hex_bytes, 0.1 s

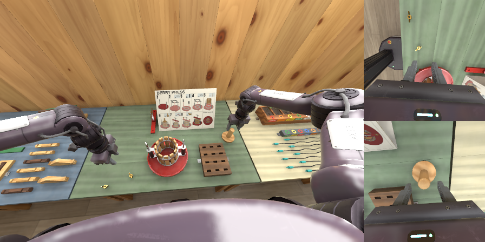R 337 653 452, 0 100 0, 100 0 8, 62. L -315 555 215, 0 100 1, -7 -1 100, 34. Base. Camera 776, 0 79 62, 100 0 0

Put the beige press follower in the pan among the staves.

8018018718008008006EA800800800800800800AFD800800800
